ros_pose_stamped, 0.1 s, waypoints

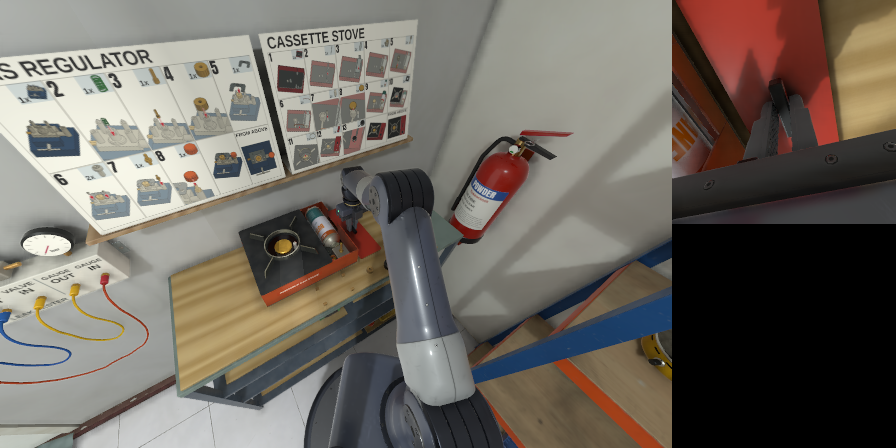R 593 242 834, -5 -5 -100, 68 -73 0, 14. Base. Camera 18 172 1497, 65 15 -75, 23 -97 0
pose: {position: {x: 0.5927, y: 0.2420, z: 0.8341}, orientation: {x: 0.930, y: 0.365, z: -0.033, w: 0.012}}
gripper: {position: 0.0144}
base: {forward: 0.0000, left: 0.0000, turn_left: 0.000}

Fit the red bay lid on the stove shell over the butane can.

pose: {position: {x: 0.5934, y: 0.2424, z: 0.8345}, orientation: {x: 0.930, y: 0.365, z: -0.031, w: 0.012}}
gripper: {position: 0.0005}
base: {forward: -0.0003, left: 0.0001, turn_left: 0.000}
